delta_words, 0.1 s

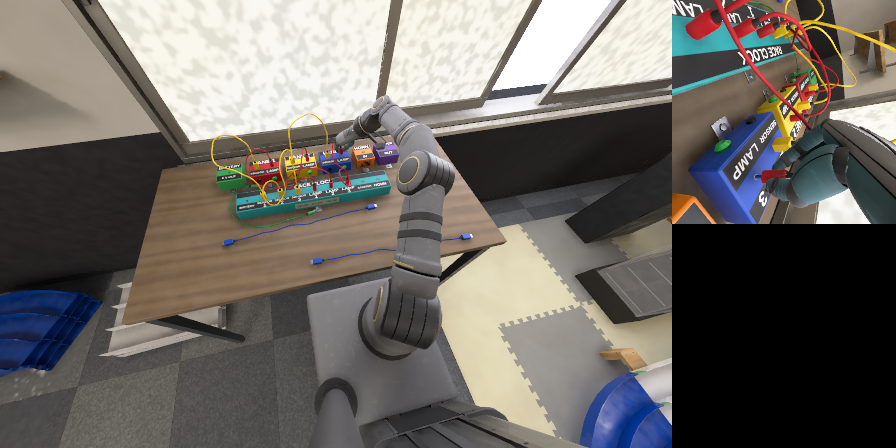R 21 552 667, -11 91 41, -98 -2 -22, 1, tips 11 31 104, 14 50 106, 6 38 53. Base. Camera 625, 0 85 53, 100 0 0

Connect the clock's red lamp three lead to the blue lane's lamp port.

R right 1 down 6 away 1 tipaway 0 close 1t503513495i502486495m500500500 B500500500
